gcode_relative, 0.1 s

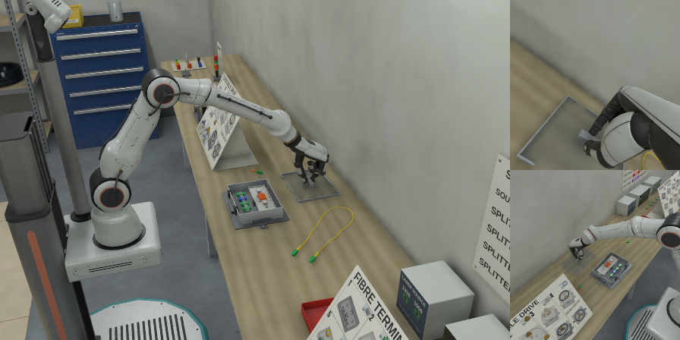R 760 91 33, -1 6 -100, 100 2 -1, 1, tips 21 49 176, 23 80 178, 9 62 97, -14 58 86, -30 57 78. Base. Camera 189 -1406 952, 21 85 -48, 97 -25 -4

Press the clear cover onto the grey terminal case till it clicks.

G91 G1 X0.0 Y0.0 Z0.0 A0.0 B0.0 C0.0 S0.0
M100 (middle) 0.0 0.0 -1.2
M100 (ring) 0.1 0.3 -1.2
M100 (little) -0.1 0.3 -1.0
